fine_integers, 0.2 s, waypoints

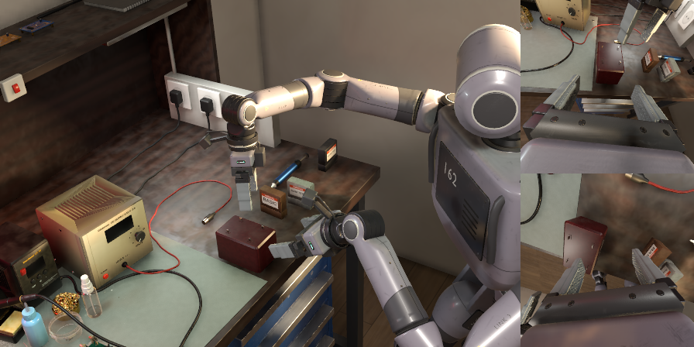R 545 -236 121, 1 13 -99, -27 -95 -13, 86. L 482 -51 129, 51 -68 -53, -79 -61 2, 94. Camera 676 1004 1001, -11 -83 -55, -98 18 -8
54450,-23565,12127,-29776,4157,74,8600,48192,-5124,12877,21764,-10528,11924,9400

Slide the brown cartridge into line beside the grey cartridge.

53234,-24946,11824,-29904,1984,-901,8600,50277,-8906,11359,23127,-10013,11522,9400
